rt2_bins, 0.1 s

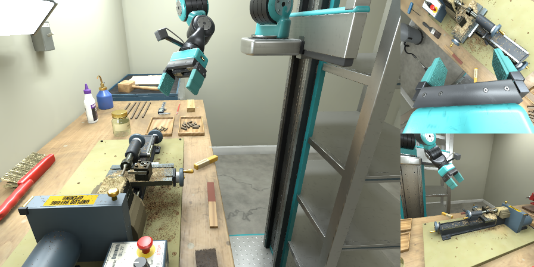R 533 157 234, 34 61 -72, 75 -64 -18, 94. Camera 502 785 385, -4 -91 -41, -100 4 0

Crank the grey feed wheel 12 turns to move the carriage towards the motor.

0 134 118 125 119 117 134 0
